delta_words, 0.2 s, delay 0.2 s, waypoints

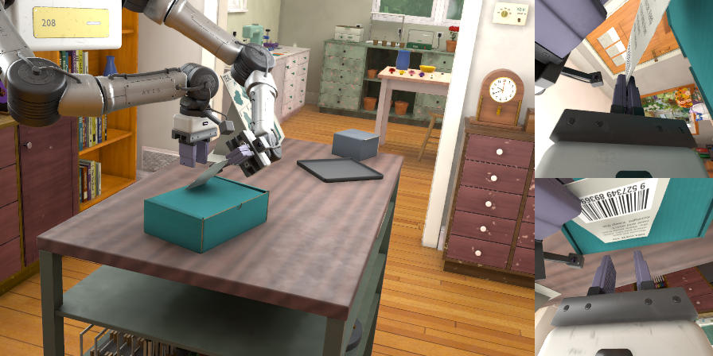R -134 373 1256, 0 100 0, -54 0 -84, 30. L -40 350 1231, -35 -16 -92, 58 73 -35, 0. Base. Camera 1371, 3 31 95, 100 -8 0

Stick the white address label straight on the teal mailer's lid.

R right 12 down 11 near 9 ccw 1 L right 1 down 16 near 1 tipnear 7 tipright 15 close 1 B500500500
